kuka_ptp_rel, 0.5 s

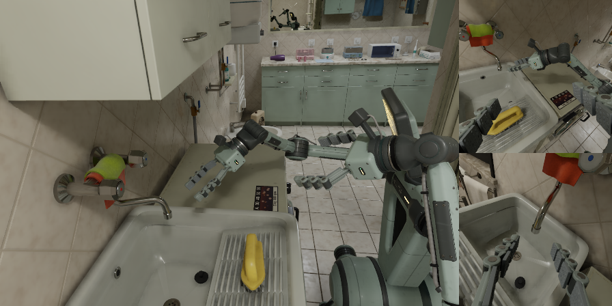R joints 92 7 -57 73 -124 70 24, 737 135 1054, 68 50 -54, 60 -80 1, 58. L joints 93 68 -22 115 -74 88 42, 438 238 1211, 72 -56 -40, -45 -82 34, 116. Torso joints 228. Camera 516 842 1532, 15 -88 -45, -99 -14 -5

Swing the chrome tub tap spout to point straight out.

R: PTP_REL {A1 0.44, A2 -10.93, A3 -2.43, A4 -21.42, A5 -1.48, A6 -9.53, A7 -5.98}
